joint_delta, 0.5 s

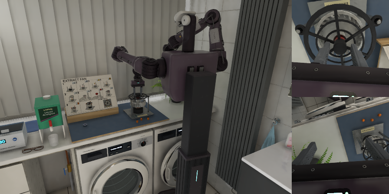R joints 160 5 -132 118 -28 48 -157, 376 -10 378, 0 0 -100, 0 100 0, 110. L joints 104 30 -119 83 -70 14 142, 551 186 193, 0 0 -100, 2 100 0, 46. Torso joints 903. Base. Camera -973 553 739, 90 -26 -34, -28 -96 0

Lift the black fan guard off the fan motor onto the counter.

L500500500501500501500454
